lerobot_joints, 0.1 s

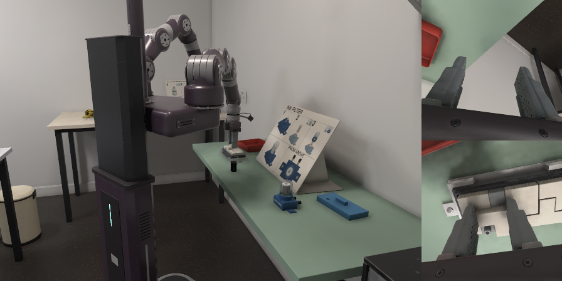R joints -31 79 10 44 0 47 -119, 524 89 854, 0 0 -100, -50 -87 0, 38. L joints 10 43 9 97 3 8 -13, 561 277 995, 37 6 -93, -1 100 6, 63. Torso joints 812. Base. Camera -666 -948 1284, 68 69 -25, 71 -71 -1
{"right_j1.pos": -30.9, "right_j2.pos": 78.6, "right_j3.pos": 9.7, "right_j4.pos": 44.4, "right_j5.pos": 0.3, "right_j6.pos": 47.3, "right_j7.pos": -119.2, "right_grip.pos": 40, "left_j1.pos": 10.1, "left_j2.pos": 43.3, "left_j3.pos": 9.5, "left_j4.pos": 96.9, "left_j5.pos": 2.6, "left_j6.pos": 8.4, "left_j7.pos": -12.6, "left_grip.pos": 67, "t1.pos": 812.2, "forward.pos": 0.0, "left.pos": 0.0, "turn_left.pos": 0.0}

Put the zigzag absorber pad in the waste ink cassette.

{"right_j1.pos": -31.1, "right_j2.pos": 78.9, "right_j3.pos": 9.8, "right_j4.pos": 44.2, "right_j5.pos": -0.2, "right_j6.pos": 46.7, "right_j7.pos": -118.7, "right_grip.pos": 56, "left_j1.pos": 10.1, "left_j2.pos": 43.3, "left_j3.pos": 9.5, "left_j4.pos": 96.9, "left_j5.pos": 2.6, "left_j6.pos": 8.3, "left_j7.pos": -12.7, "left_grip.pos": 67, "t1.pos": 812.2, "forward.pos": 0.0, "left.pos": 0.0, "turn_left.pos": 0.0}
